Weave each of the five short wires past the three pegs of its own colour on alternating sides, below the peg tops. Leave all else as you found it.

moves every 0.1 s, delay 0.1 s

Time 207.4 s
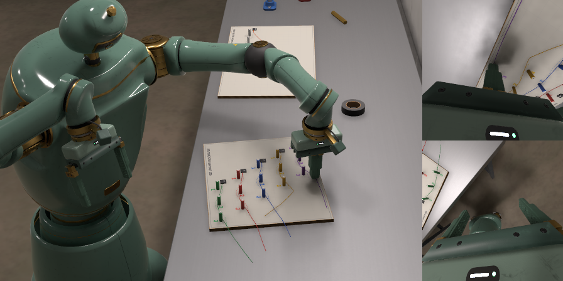C533 R431718549520597484437500422110e359686524 L547752599499600507403500477000e520703662

hold
hold
L500499500
L500494500
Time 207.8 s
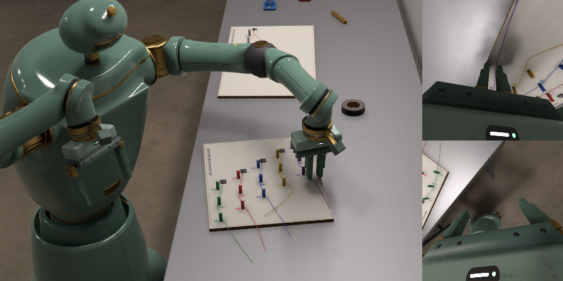C533 R431719549520597484437500422110e359686524 L546753599498600507403500477015e520703662

L500486500
L498476502500501499500
L494470506500501497500
L490466511500501495534e502476516
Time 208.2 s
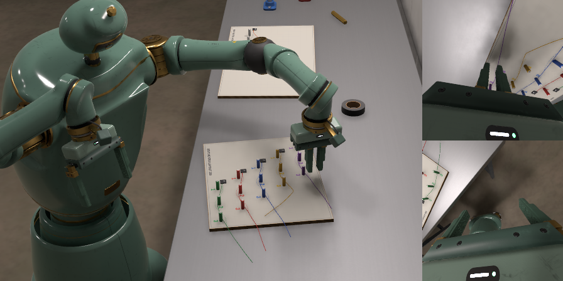C533 R431719549520597484437500422110e359686524 L546746599500600507403501478015e520701662

L486464515501501493500e501472521
L483464517501502492540
L481466518501503491534
L483471518501502492536
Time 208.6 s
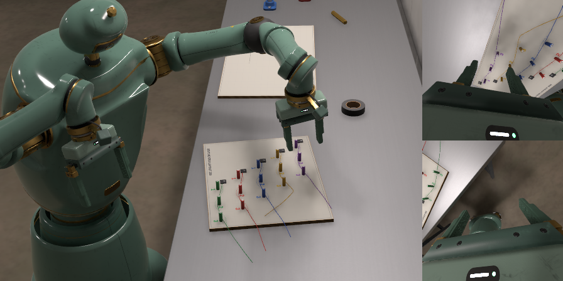C533 R431719549520597484437500422110e359686524 L540731605511599507403512480078e520690670

L486479515502501493500
L491487509501501496500
L496494504
hold
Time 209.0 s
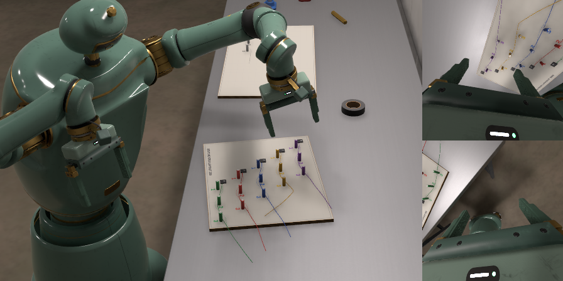C533 R431719549520597484437500422110e359686524 L535723610520598507404521482099e520683677

hold
hold
hold
hold
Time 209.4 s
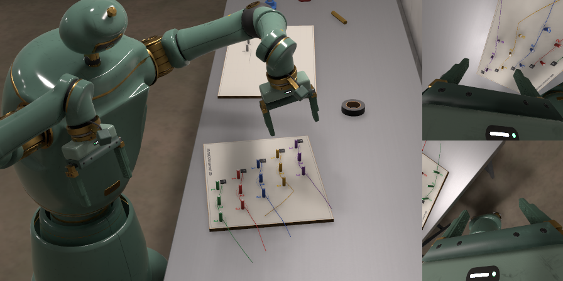C533 R431718549520597484437500422110e359686524 L535723610519598508404520482099e519683677

hold
hold
hold
hold
